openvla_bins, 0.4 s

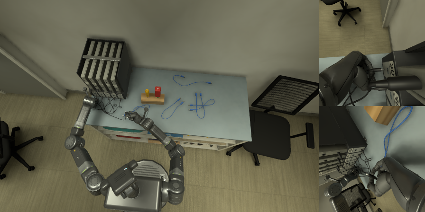R -268 58 1314, -99 -16 1, 5 -25 97, 0, tips 18 36 106, 19 55 108, 7 45 63, -10 42 56, -22 42 51. L -532 -48 1455, 36 -18 91, 86 -32 -40, 0, tips 15 -37 105, 19 -51 108, 6 -45 63, -11 -43 56, -22 -42 51. Base. Camera 1354, 1 -36 -93

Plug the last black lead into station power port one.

128 128 128 128 128 128 0 128 128 128 128 128 128 128 128 128 128 128 128 128 128 128 128 125 124 128 128 128 0 128 128 128 128 128 128 128 128 128 128 128 128 128 128 128 128 128 128
